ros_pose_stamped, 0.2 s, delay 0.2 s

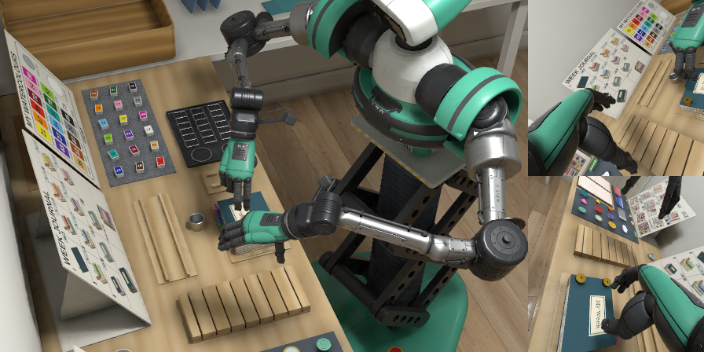R 411 -114 114, 1 0 -100, 72 69 0, 53, tips 14 13 125, 24 81 126, 7 81 126, -10 40 62, -22 40 55. L 539 90 206, 12 -19 -98, -56 80 -22, 96, tips 15 12 123, 21 -106 124, 4 -106 125, -13 -107 122, -28 -104 102. Base. Camera 1241 1022 1553, -44 -56 -70, -79 61 1
right_pose: {position: {x: 0.4107, y: -0.1142, z: 0.1142}, orientation: {x: 0.392, y: 0.920, z: 0.000, w: 0.004}}
right_gripper: {position: 0.0533}
right_thumb: {thumb_x: 0.0144, thumb_y: 0.0125, thumb_z: 0.1246}
right_index: {index_x: 0.0242, index_y: 0.0805, index_z: 0.1259}
right_middle: {middle_x: 0.0068, middle_y: 0.0812, middle_z: 0.1256}
right_ring: {ring_x: -0.0097, ring_y: 0.0399, ring_z: 0.0619}
right_little: {little_x: -0.0217, little_y: 0.0398, little_z: 0.0554}
left_pose: {position: {x: 0.5392, y: 0.0896, z: 0.2061}, orientation: {x: -0.301, y: 0.947, z: -0.108, w: 0.027}}
left_gripper: {position: 0.0960}
left_thumb: {thumb_x: 0.0151, thumb_y: 0.0120, thumb_z: 0.1231}
left_index: {index_x: 0.0211, index_y: -0.1057, index_z: 0.1242}
left_middle: {middle_x: 0.0040, middle_y: -0.1062, middle_z: 0.1253}
left_ring: {ring_x: -0.0125, ring_y: -0.1069, ring_z: 0.1215}
left_little: {little_x: -0.0281, little_y: -0.1044, little_z: 0.1022}
base: {forward: 0.0000, left: 0.0000, turn_left: 0.000}

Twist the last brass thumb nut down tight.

right_pose: {position: {x: 0.4297, y: -0.1907, z: 0.1440}, orientation: {x: 0.350, y: 0.937, z: -0.002, w: -0.003}}
right_gripper: {position: 0.0600}
right_thumb: {thumb_x: 0.0146, thumb_y: 0.0091, thumb_z: 0.1244}
right_index: {index_x: 0.0241, index_y: 0.0840, index_z: 0.1257}
right_middle: {middle_x: 0.0068, middle_y: 0.0844, middle_z: 0.1255}
right_ring: {ring_x: -0.0097, ring_y: 0.0406, ring_z: 0.0655}
right_little: {little_x: -0.0215, little_y: 0.0397, little_z: 0.0586}
left_pose: {position: {x: 0.5392, y: 0.0900, z: 0.2064}, orientation: {x: -0.301, y: 0.947, z: -0.108, w: 0.028}}
base: {forward: 0.0000, left: 0.0001, turn_left: 0.000}
